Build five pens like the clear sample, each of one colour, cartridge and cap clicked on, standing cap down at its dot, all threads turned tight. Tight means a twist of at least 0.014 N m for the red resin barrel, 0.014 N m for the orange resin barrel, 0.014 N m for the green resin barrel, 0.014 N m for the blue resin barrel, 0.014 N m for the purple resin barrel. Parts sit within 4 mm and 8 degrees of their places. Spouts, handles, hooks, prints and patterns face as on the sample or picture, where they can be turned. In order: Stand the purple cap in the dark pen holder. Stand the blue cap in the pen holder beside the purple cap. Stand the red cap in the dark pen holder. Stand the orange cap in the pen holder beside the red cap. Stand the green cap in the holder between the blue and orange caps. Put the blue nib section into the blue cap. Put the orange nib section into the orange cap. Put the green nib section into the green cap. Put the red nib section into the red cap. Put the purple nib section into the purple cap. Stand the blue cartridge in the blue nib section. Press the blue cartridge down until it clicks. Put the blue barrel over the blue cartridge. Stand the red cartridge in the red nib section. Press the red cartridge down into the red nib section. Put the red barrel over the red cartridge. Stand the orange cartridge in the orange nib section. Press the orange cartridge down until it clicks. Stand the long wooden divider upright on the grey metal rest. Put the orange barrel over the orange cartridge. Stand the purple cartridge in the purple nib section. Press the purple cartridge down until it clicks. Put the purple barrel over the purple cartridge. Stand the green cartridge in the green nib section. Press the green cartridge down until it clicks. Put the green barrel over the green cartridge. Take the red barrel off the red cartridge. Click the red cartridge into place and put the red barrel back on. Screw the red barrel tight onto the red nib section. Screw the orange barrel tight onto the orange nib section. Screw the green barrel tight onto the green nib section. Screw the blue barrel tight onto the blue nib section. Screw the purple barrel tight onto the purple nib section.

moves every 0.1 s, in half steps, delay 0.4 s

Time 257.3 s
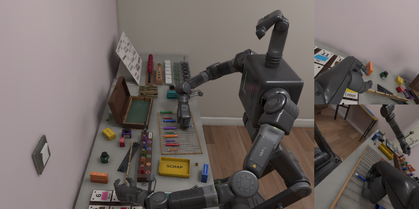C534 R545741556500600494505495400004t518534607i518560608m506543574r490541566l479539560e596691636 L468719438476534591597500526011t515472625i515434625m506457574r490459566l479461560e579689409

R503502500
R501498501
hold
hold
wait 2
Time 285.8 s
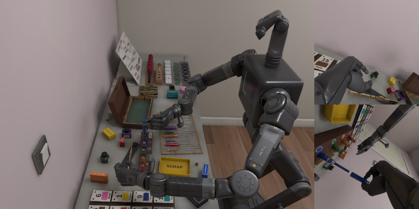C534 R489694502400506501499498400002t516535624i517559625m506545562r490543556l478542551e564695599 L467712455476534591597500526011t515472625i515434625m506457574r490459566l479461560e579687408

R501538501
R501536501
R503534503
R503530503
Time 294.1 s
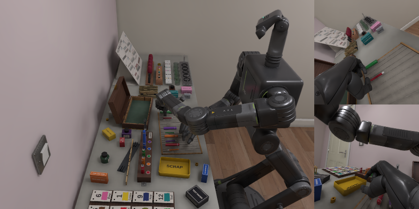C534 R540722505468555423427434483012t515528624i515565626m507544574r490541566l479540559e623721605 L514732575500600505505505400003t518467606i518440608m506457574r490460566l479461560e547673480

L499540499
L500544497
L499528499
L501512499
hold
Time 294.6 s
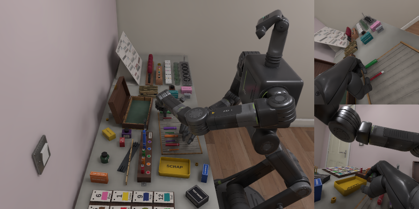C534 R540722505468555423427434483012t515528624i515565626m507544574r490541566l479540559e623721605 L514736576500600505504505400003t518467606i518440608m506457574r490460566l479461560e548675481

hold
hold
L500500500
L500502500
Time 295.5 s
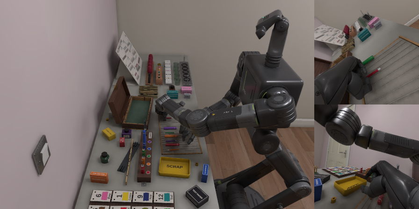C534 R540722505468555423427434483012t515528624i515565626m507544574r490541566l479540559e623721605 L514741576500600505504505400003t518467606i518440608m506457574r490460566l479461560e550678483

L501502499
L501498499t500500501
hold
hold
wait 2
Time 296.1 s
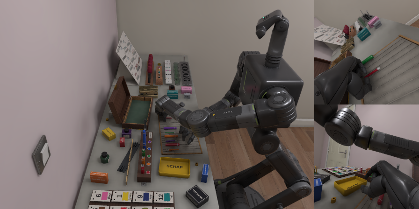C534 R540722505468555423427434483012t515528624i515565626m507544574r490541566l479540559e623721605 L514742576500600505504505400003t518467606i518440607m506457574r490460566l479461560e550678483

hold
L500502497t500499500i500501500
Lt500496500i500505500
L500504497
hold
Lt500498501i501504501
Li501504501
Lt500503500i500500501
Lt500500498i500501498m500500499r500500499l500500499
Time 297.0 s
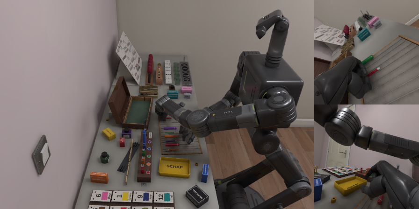C534 R540722505468555423427434483012t515528624i515565626m507544574r490541566l479540559e623721605 L514742576499600505504505400000t518463606i519444607m506457574r490460566l479461560e550678483

Lt500499498i500502498m500500497r500500497l500500497
Lt500497499i500503499l501500497
Lm500500497r500500497
Lm500500497r500500497l501499498
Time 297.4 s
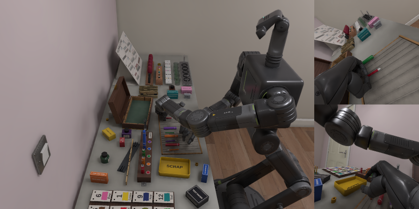C534 R540722505468555423427434483012t515528624i515565626m507544574r490541566l479540559e623721605 L514742576500600505504505400000t518464606i519446608m506457574r490460566l479461560e550678483

L500502497m500500497l500500498
L500500497m500500497r500499497l500500498
L500494494
L501490490
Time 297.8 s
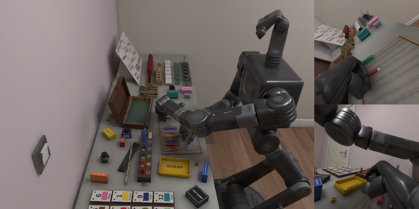C534 R540722505468555423427434483012t515528624i515565626m507544574r490541566l479540559e623721605 L514742576500600505504505400000t517464606i519446607m506457571r490460563l479461557e550678483

L501492484m500499499l500499499
L503500486m500499499
L501510493
L501512499
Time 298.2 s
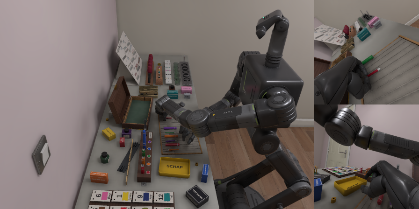C534 R540722505468555423427434483012t515528624i515565626m507544574r490541566l479540559e623721605 L514741575500600505505505400000t517464606i519446608m506457568r490459560l479461554e549678482

L501510499
L501504499
L501498499
L501492499
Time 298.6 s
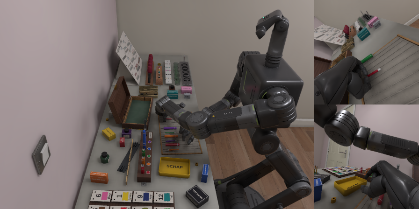C534 R540722505468555423427434483012t515528624i515565626m507544574r490541566l479540559e623721605 L514742574500600505505505400000t517464606i519447607m507456567r490459559l479460554e549679481

L501486499
L501484499
L500488497
hold
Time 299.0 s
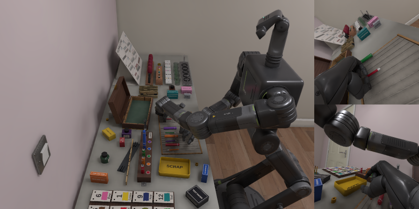C534 R540722505468555423427434483012t515528624i515565626m507544574r490541566l479540559e623721605 L514742574500600505505505400000t517464606i519446607m507456567r490459559l479460554e549679480

hold
hold
L500476497t501495497i501505497
L498452493501498501500t501492496i501507496m500500498r499499498l500499499
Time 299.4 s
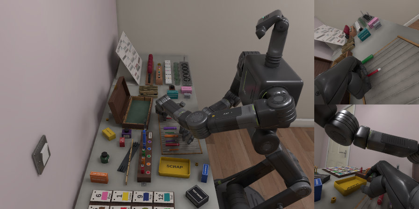C534 R540722505468555423427434483012t515528624i515565626m507544574r490541566l479540559e623721605 L514740573500600505505505400000t517464606i519446608m507456567r490459559l479460554e549678480

L497418477500496506500l500499498
L493404458500492511500m500500497r500499498e469442431
L492398437500488517500r500499498l500499498e470432413
L490406421500484520500i502508495m500499498
L488416408499482524500
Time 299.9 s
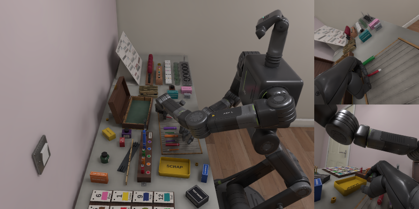C534 R540722505468555423427434483012t515528624i515565626m507544574r490541566l479540559e623721605 L514734573499600505505505400000t517463606i519446608m507456566r490458558l478459553e546674476

L485426403499480530500
L485436397499478533500
L486442393498478537500
L485450389498478540500
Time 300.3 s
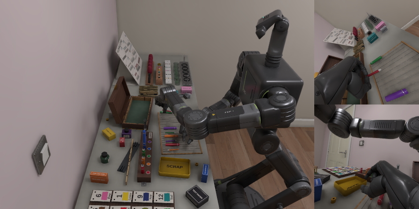C534 R540722505468555423427434483012t515528624i515565626m507544574r490541566l479540559e623720605 L512715560486599505513506401000t518463606i519446608m507455563r490457556l478458551e542661457

L482458389495478543500
L481466387494480544500e538500412
L481472387491482547500e542504416
L481478384488484550500e549512417
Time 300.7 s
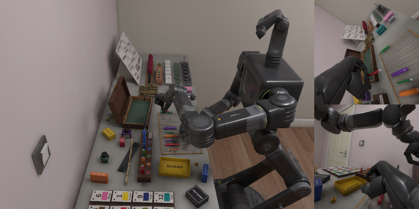C534 R540722505468555423427434483012t515528624i515565626m507544574r490541566l479540559e623720605 L508702540463593500526510404000t518463606i521447608m507455563r490457556l478458551e545657436

L479482386486486553500e555518422
L476488383483488553500
L475496385478492551500
L471504383474496553500
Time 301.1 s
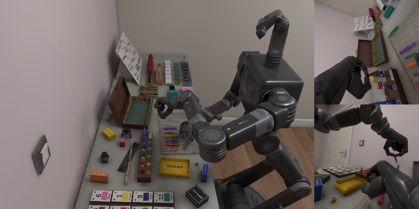C534 R540722505468555423427434483012t515528624i515565626m507544574r490541566l479540559e623721605 L503695517437577490534516407000t518463606i521447608m507455563r490457556l478458551e554658419

L468512383471500553500e578518436
L468522389470502549500e572512445
L468530397470506543500
L466544412471508536500
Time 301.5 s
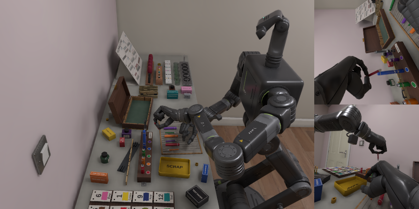C534 R540722505468555423427434483012t515528624i515565626m507544574r490541566l479540559e623721605 L498692493416549477535517408000t518463606i521447608m507455563r490457556l478458551e567662405

L464552424474508530500
L472554451481506520500
L478546474489502512500
L487526493
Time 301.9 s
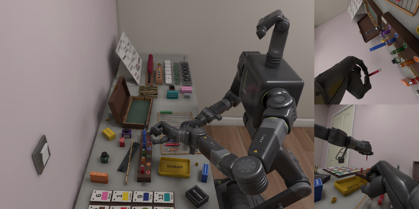C534 R540722505468555423427434483012t515528624i515565626m507544574r490541566l479540559e623720605 L491696471405515473528509404000t518463606i521447608m507455563r490457556l478458551e581665395

L494508500
L500498503
hold
Lt502492496
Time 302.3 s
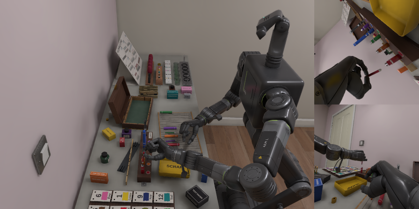C534 R540722505468555423427434483012t515528624i515565626m507544574r490541566l479540559e623721605 L486706462403501475525501403000t518463606i521447608m507455563r490457556l478458551e583670396

hold
hold
L497496506
hold
hold
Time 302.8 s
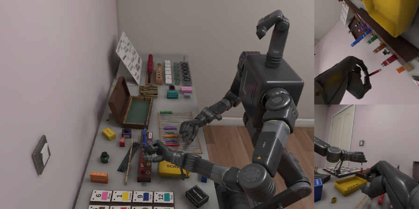C534 R540722505468555423427434483012t515528624i515565626m507544574r490541566l479540559e623720605 L485706462403501475525501403000t518463606i521447608m507455563r490457556l478458551e583670396

hold
L499502501504500493500
L497502503508500486500
L499502504511500483500
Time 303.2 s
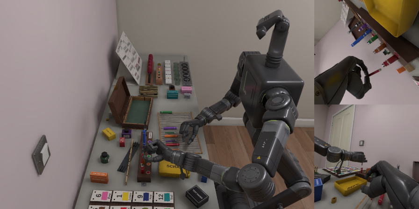C534 R540722505468555423427434483012t515528624i515565626m507544574r490541566l479540559e623721605 L485706462403500475525501403000t518463606i521447608m507455563r490457556l478458551e582670396

L499502504510500484500
L500502503507500490500
L499500501
hold
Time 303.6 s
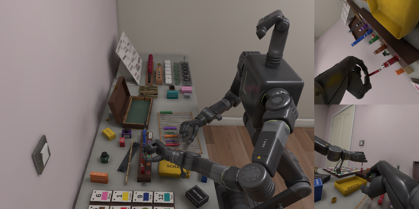C534 R540722505468555423427434483012t515528624i515565626m507544574r490541566l479540559e623720605 L485707462403509475525504403000t518463606i521447608m507455563r490457556l478458551e582669396

hold
hold
L499498501499500499500
L499500501
L500502500499500499500
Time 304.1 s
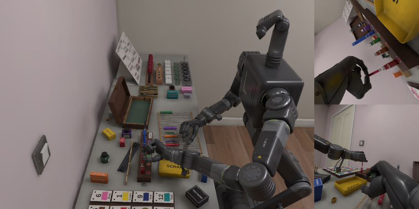C534 R540722505468555423427434483012t515528624i515565626m507544574r490541566l479540559e623720605 L485708463404514476525506403000t518463606i521447608m507455563r490457556l478458551e582669396

L501506501
L501506501
L500506503
L499506501t502493497
L499506501
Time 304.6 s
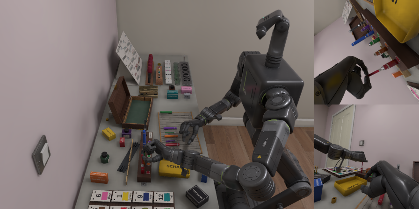C534 R540722505468555423427434483012t515528624i515565626m507544574r490541566l479540559e623720605 L485708462404514476525505403000t518463606i521447608m507455563r490457556l478458551e582668396

L500506503
L500506503
hold
hold
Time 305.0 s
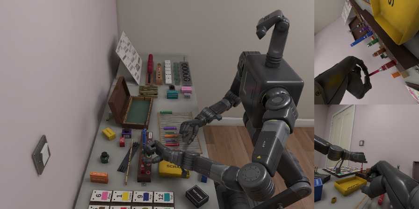C534 R540722505468555423427434483012t515528624i515565626m507544574r490541566l479540559e623720605 L485710462404514476525505403000t519463606i521447608m507455563r490457556l478458551e582669396

Lt502494498i500507496
L501502501t501498499i500502499
Lt500501500i500499500
Li500498500
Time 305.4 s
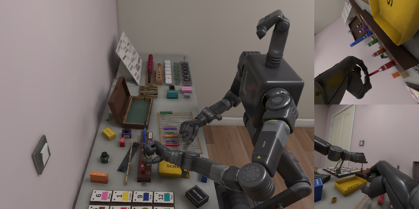C534 R540722505468555423427433483012t515528624i515565626m507544574r490541566l479540559e623720605 L485710463404514476525505403000t518463606i521447608m507455563r490457556l478458551e582670396

L501496501t500502500i500498500e496490499
L503490503t500505500i500494500m500501502r500501502l500501501e497488497
L506482503t500506501i499492500m500502506l501502503
L510476504t499503500i498493500m500502507r500502506l501502506
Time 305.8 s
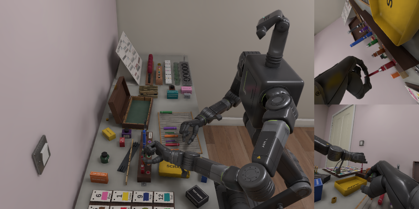C534 R540722505468555423427434483012t515528624i515565626m507544574r490541566l479540559e623721605 L485710463404514476525505403000t518464606i521446608m507455563r490457556l478458551e582670396

L517462505m500501507r500501504l500501504
L520454508i498499500m500500506
L516466507r500500502l500500502
hold
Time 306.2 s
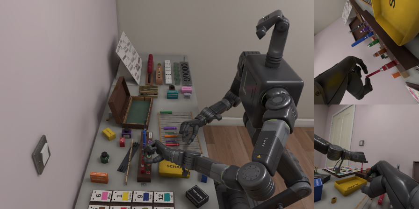C534 R540722505468555423427434483012t515528624i515565626m507544574r490541566l479540559e623721605 L486708463404514476525505403006t518469607i520438608m507457568r490459559l478460554e582667395

Lm500500501r500500502
Lr500500502l501500502
Lr500500502
Lr500500502
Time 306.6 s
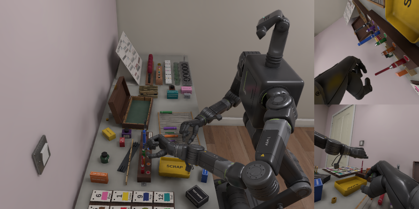C534 R540722505468555423427434483012t515528624i515565626m507544574r490541566l479540559e623720605 L489702464404514476525505403006t517468606i518437608m507457573r490459563l478460557e584665393

L499496501501500499500l500501501
L500486503506492494500r500501501
L500476503511484488500
L503474506518470478500
L502478504525460468500
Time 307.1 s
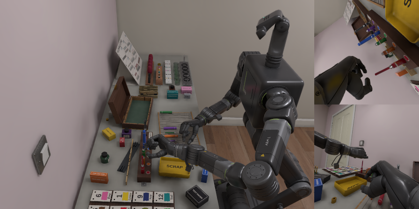C534 R540722505468555423427434483012t515528624i515565626m507544574r490541566l479540559e623721605 L489702464404514476525505403006t517468606i518437608m507457574r490459565l479460559e584665394

L503486506530456460500
L502490504534456455500e455476524
L503494503536460451500
L503496500537464450500
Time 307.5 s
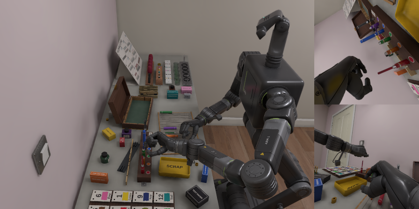C534 R540722505468555423427434483012t515528624i515565626m507544574r490541566l479540559e623721605 L489698463410527465539510409006t517468606i518437608m507457574r490460566l478461560e580662395

L503500497541470448500
L503504497543476447500
L501506496544482448500
L501508496547488448500
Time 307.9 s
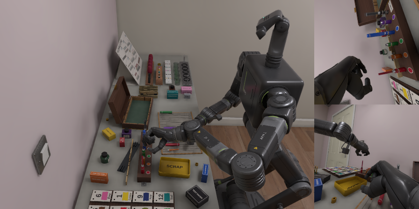C534 R540722505468555423427434483012t515528624i515565626m507544574r490541566l479540559e623721605 L491698463436560453567513427006t517468606i518437608m507457574r490460566l478461560e572658399

L501514493548494449500
L503518491547498454500
L503522494539502465500
L503526497529504475500
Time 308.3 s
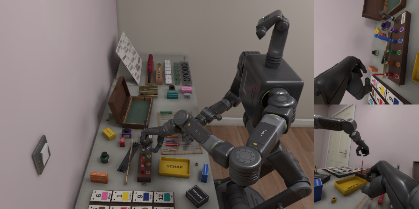C534 R540722505468555423427434483012t515528624i515565626m507544574r490541566l479540559e623721605 L492700463469589467580506441006t517468606i518437608m507457574r490460566l478461560e571654399

L500518500517502486500
L501508501
hold
hold
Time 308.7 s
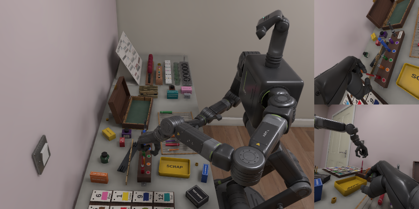C534 R540722505468555423427434483012t515528624i515565626m507544574r490541566l479540559e623721605 L494705462496600495582500442006t517468606i518437608m507457574r490460566l478461560e573655398

hold
hold
hold
L501498501
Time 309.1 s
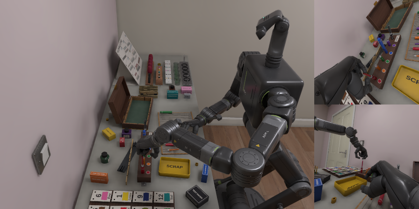C534 R540722505468555423427434483012t515528624i515565626m507544574r490541566l479540559e623721605 L494707462501600500581499442006t517468606i518437608m507457574r490460566l478461560e573655398

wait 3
L499514501
L497528500
L497532500
L499522499e500502500
L500516500
L500512500
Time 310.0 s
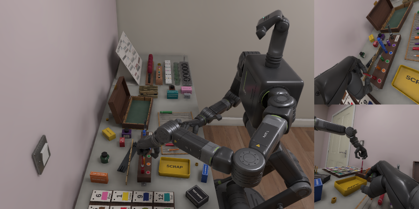C534 R540722505468555423427434483012t515528624i515565626m507544574r490541566l479540559e623721605 L494708462501600500581499442006t517468606i518437608m507457574r490460566l478461560e573656399

L500512503
L501516501
L501522501
L503526500m499499501
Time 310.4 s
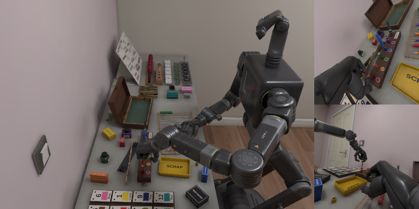C534 R540722505468555423427434483012t515528624i515565626m507544574r490541566l479540559e623721605 L493713462501600500581499442006t517468606i518437608m507457574r490460566l478461560e573657399

L504532498m499499502
L506538497
hold
Lm500500503
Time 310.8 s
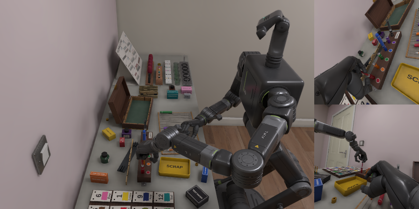C534 R540722505468555423427433483012t515528624i515565626m507544574r490541566l479540559e623721605 L493714462498600500581502442006t517468606i518437608m507457573r490460566l478461560e573658399

hold
Lm500500504
L506534494
L506538494m500500505
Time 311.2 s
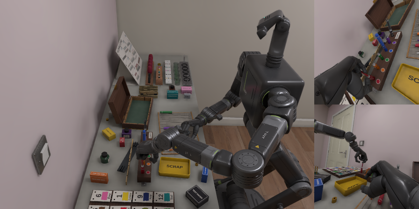C534 R541722505468555423427433483012t515528624i515565626m507544574r490541566l479540559e623721605 L493714463497600501581503442006t517468606i518437608m506456572r490460566l478461560e573658399

L506542494
L507544493
L507544493m500500505
L508544491
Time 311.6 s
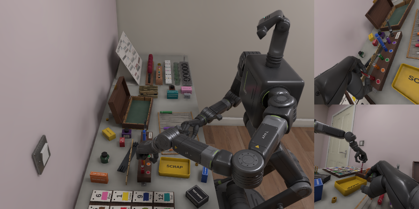C534 R541722505468555423427433483012t515528624i515565626m507544574r490541566l479540559e623721605 L493714463496600501581503442006t517468606i518437608m506457573r490460566l478461560e573658399

hold
hold
Lm500501502
hold
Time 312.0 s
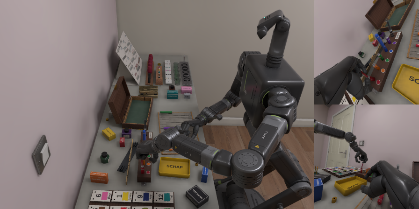C534 R541722505468555423427433483012t515528624i515565626m507544574r490541566l479540559e623721605 L492714463496600501581504442006t517468606i518437608m506456575r490460566l478461560e573659399

hold
L508550489m500502501
L508554489
L511554488m501502500
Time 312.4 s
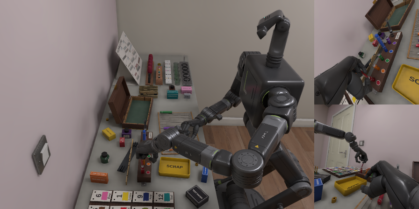C534 R541722505468555423427433483012t515528624i515565626m507544574r490541566l479540559e623721605 L492714463495600501581504441007t517468606i518437608m506456576r490460566l478461560e573659399

hold
hold
hold
L512556484
